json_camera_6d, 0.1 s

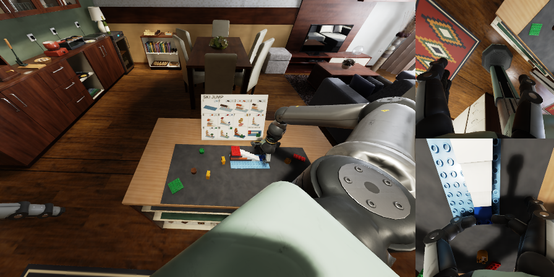R 328 112 831, 0 67 74, 0 -74 67, 25, tips 0 -24 129, 23 78 145, 0 18 130, -23 89 140. L -373 177 252, 1 67 74, 84 -40 36, 126, tips 0 76 145, 23 -74 147, 0 -74 147, -23 -74 147. Base. Head -33 48. Camera 723, 0 -67 -74
{"right": {"position": [0.328, 0.112, 0.831], "rotation": [-1.000, -0.004, 0.001, 0.004, -0.740, 0.673], "gripper": 0.025, "thumb": [0.000, -0.024, 0.129], "index": [0.023, 0.078, 0.145], "middle": [0.000, 0.018, 0.130], "ring": [-0.023, 0.089, 0.140]}, "left": {"position": [-0.373, 0.177, 0.252], "rotation": [-0.540, -0.623, 0.567, 0.842, -0.404, 0.358], "gripper": 0.126, "thumb": [0.000, 0.076, 0.145], "index": [0.023, -0.074, 0.147], "middle": [0.000, -0.074, 0.147], "ring": [-0.023, -0.074, 0.147]}, "base": [0.000, 0.000, 0.000], "head": [-0.570, 0.834]}

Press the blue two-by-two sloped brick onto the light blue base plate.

{"right": {"position": [0.327, 0.113, 0.833], "rotation": [-1.000, -0.005, 0.000, 0.004, -0.741, 0.672], "gripper": 0.010, "thumb": [0.000, -0.024, 0.128], "index": [0.023, 0.078, 0.145], "middle": [0.000, 0.017, 0.130], "ring": [-0.023, 0.089, 0.140]}, "left": {"position": [-0.372, 0.176, 0.252], "rotation": [-0.540, -0.623, 0.566, 0.842, -0.404, 0.358], "gripper": 0.126, "thumb": [0.000, 0.076, 0.145], "index": [0.023, -0.074, 0.147], "middle": [0.000, -0.074, 0.147], "ring": [-0.023, -0.074, 0.147]}, "base": [0.000, 0.000, 0.000], "head": [-0.569, 0.834]}
